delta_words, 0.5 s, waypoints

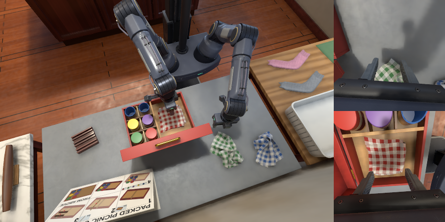R 0 784 343, 7 100 2, -30 0 95, 71. L 266 853 267, 0 100 -1, 99 0 11, 50. Base. Camera 1730, -2 93 38, 100 2 0

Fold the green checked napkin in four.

R right 0 tipaway 0 L right 12 down 39 near 23 tipaway 1 ccw 8 B500500500
